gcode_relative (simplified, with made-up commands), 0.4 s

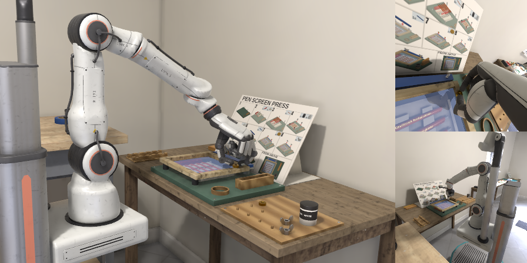R 532 -124 53, 1 -2 -100, 61 -79 2, 3, tips 24 48 155, 26 82 157, 9 62 94, -14 57 83, -30 58 75. Base. Camera -494 -1095 455, 64 74 -20, 76 -65 3

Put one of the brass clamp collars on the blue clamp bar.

G91 G1 X10.9 Y2.0 Z23.3 A0.0 B0.0 C-2.3 S0.0
M100 (middle) 0.0 0.5 -1.1
M100 (ring) -0.4 2.9 -2.9
M100 (little) -0.7 0.3 -1.0
